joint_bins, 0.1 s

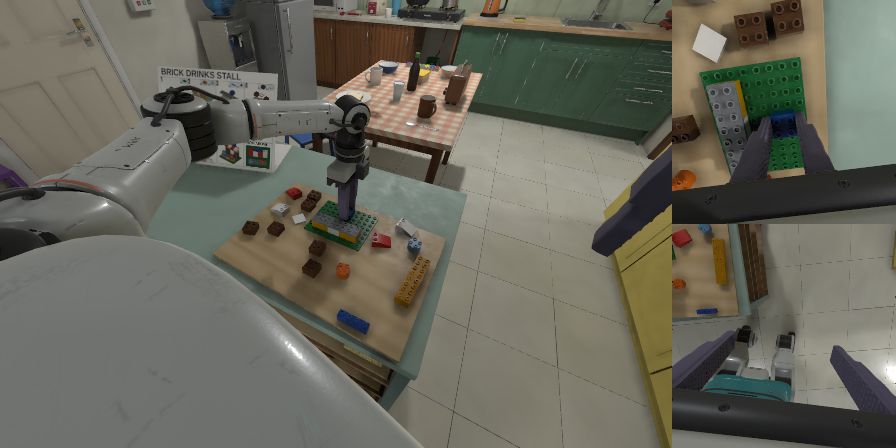R joints 137 25 -100 96 -46 97 -110, 362 -84 370, 0 0 -100, 0 -100 0, 128. L joints 82 50 -91 72 -93 82 -56, 544 375 36, 0 0 -100, 98 22 0, 31. Torso joints 372. Base. Head 41 45. Camera 130 53 513, 53 46 -71, 66 -75 0

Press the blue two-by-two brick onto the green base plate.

128 128 128 128 128 128 128 255 128 128 128 128 128 128 128 40 128 128 128 128 128 128
